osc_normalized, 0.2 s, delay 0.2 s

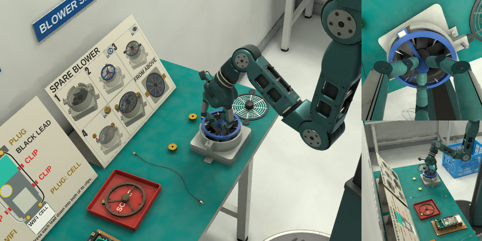R 376 110 92, 0 0 -100, -55 -83 0, 16, tips 0 -15 152, 14 8 152, -15 9 152. Camera -400 712 1076, 61 -36 -70, -57 -82 -7

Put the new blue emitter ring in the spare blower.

[-0.003, 0.004, -0.012, 0.000, 0.000, 0.000, 0.98, 0.000, 0.000, 0.000, 0.000, 0.000, 0.000, 0.000, 0.000, 0.000]
